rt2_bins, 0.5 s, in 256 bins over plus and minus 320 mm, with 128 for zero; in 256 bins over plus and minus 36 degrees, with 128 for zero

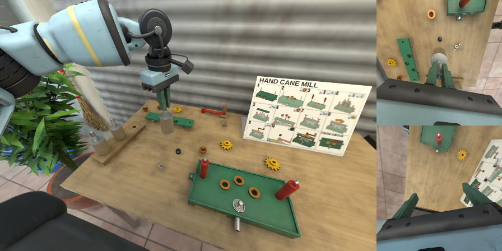R 491 -349 308, -1 -1 -100, 86 51 -1, 110. L 540 210 243, 0 0 -100, -96 27 0, 12. Base. Head 17 41. Camera 210 25 475, 72 22 -66, 29 -96 0

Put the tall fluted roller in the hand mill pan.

0 128 128 128 128 128 128 0 113 73 136 128 127 107 254 128 128 128 128 128
